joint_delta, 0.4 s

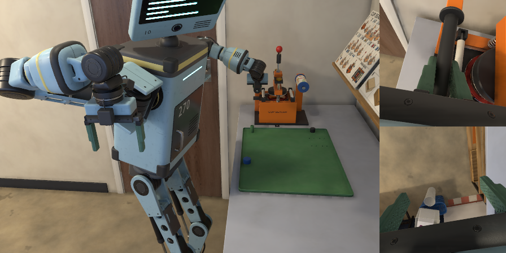R joints 71 138 -40 128 -54 98 -102, 126 -497 1234, 0 1 -100, 97 26 1, 110. L joints 102 112 -113 112 39 -87 -65, 173 729 976, -16 67 -72, 97 24 1, 20. Torso joints 506. Base. Camera 617 -1095 1627, -40 81 -43, 91 41 -7

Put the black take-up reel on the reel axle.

R499499499500499500500500 L499500503496504503494512 B500500500
